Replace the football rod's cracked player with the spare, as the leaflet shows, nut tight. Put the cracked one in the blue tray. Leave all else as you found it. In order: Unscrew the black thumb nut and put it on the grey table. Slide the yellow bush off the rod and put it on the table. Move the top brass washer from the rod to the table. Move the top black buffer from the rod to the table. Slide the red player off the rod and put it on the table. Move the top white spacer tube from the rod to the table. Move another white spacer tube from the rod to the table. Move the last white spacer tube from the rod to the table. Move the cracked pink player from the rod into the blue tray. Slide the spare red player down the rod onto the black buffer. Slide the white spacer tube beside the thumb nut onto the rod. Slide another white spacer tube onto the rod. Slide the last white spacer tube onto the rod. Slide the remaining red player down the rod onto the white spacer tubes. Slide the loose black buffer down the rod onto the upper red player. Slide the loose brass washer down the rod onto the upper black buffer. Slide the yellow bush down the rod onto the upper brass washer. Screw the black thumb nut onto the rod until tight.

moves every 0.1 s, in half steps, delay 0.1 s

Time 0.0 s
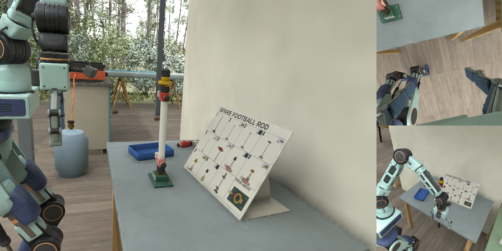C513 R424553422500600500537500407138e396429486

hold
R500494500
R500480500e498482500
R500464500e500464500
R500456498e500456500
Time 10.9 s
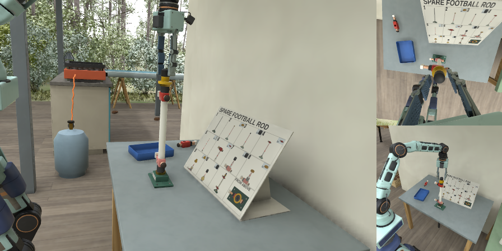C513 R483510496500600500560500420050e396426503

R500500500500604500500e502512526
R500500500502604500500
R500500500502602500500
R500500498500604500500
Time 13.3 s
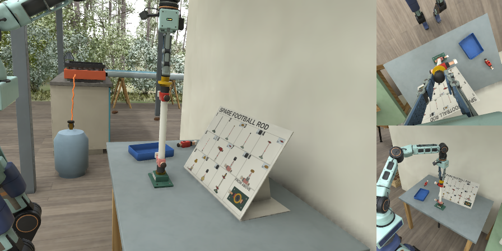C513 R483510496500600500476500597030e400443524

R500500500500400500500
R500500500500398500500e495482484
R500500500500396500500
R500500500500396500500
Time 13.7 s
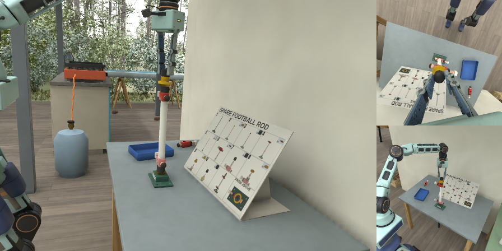C513 R483510496500600500416500555030e399439521

R500500500500398500500
R500500500500396500500e497484484
R500500500500398500500
R500500502500398500500
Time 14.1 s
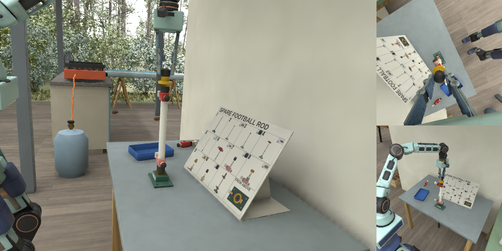C513 R483510496500600500402500478030e398435516

R500500500500398500500
R500500500500396500500
R498500500500396500500e499488482
R498500500500396500500
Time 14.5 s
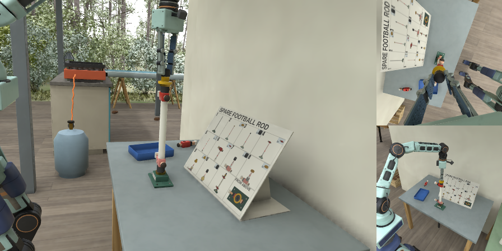C513 R483509496500600500446500416030e397431511

R498500500500396500500
R498500500500398500500
R498500500500396500500
R498500500500396500500
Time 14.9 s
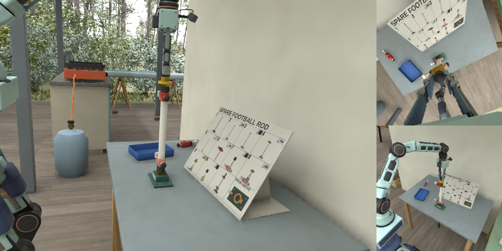C513 R483509496500600500521500402030e396428506

R498502500500394500500e501492484
R498502500498398500500
R498502500498396500500
R498502500500396500500
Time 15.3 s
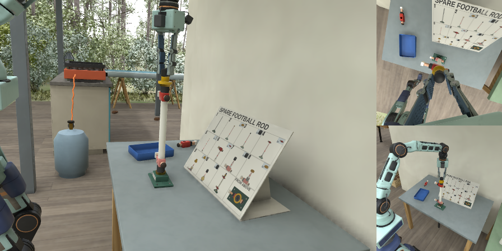C513 R483509496500600500585500447030e396426502

R498502500500396500500
R498502500500398500500
R498502500500396500500e499496484
R500502500500396500500
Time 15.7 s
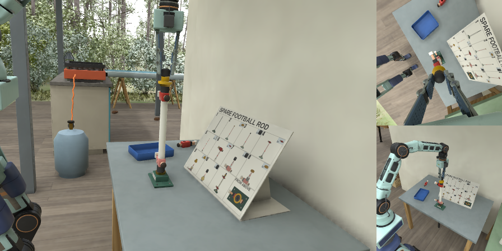C513 R483509496500600500597500523030e396424497

R500502500500396500500
R500502500500396500500
R500502500500400500500
R500502500500420500500
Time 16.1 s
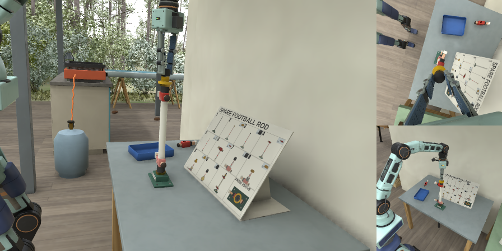C513 R483509496500600500552500585030e397423492

R500502500500442500519
R500502500500470500500
hold
hold
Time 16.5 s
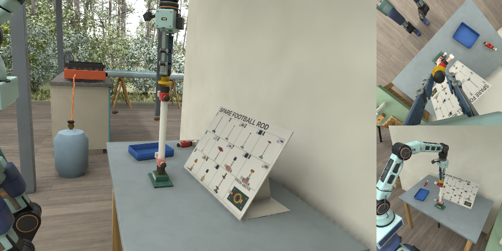C513 R483510496500600500518500598042e397423490

hold
hold
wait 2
R500500500500534500500
R500500500500568500500e499502520
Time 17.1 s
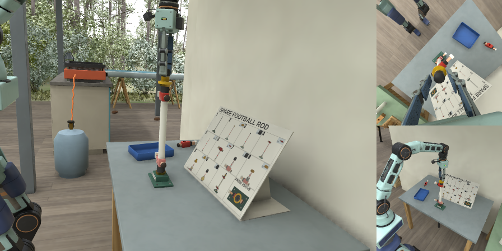C513 R483509496500600500519500598049e397423490

R500500502500588500500
R500500502500600500500
R500500498500604500500
R500500498500604500500
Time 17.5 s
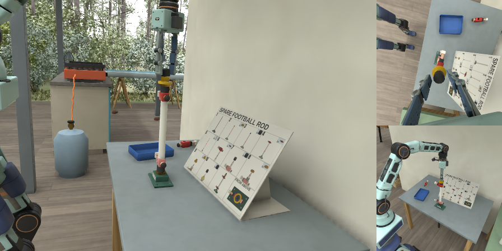C513 R483509496500600500573500569049e396423494

R500500500500604500500
R500500500500604500500e500508526
R500500500500604500500
R500500502500604500500
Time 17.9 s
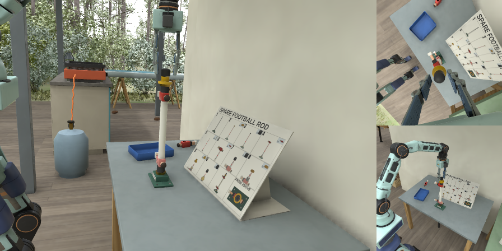C513 R483509496500600500600500497049e396424498

R500500500500604500500
R500500500500604500500
R500500500500604500500e502510526
R500500500500602500500
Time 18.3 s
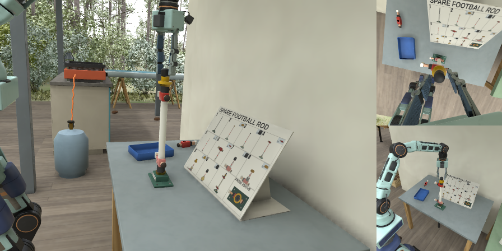C513 R483509496500600500567500426049e396426503

R500500500500604500500
R500500500502604500500
R500500500502602500500e504514524
R500500500500604500500
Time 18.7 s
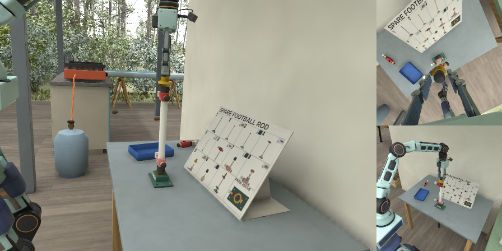C513 R483509496500600500495500400049e396428508

R500502502500604500500
R500500500500602500500
R500500498500606500500
R500500500500604500500e506520524
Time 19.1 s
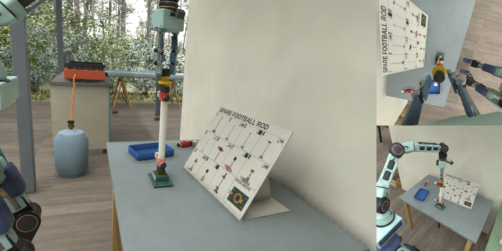C513 R483509496500600500425500433049e397431513

R500500500500602500500
R500500500500602500500
R500500500500602500500
R500500500500604500500e508522521
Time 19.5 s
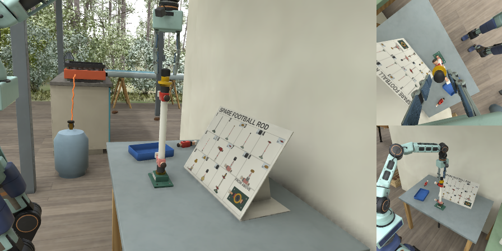C513 R483509496500600500400500506049e398435517

R500500500502604500500
R500500500502604500500
R500500500500602500500e507524518
R500500500500600500470
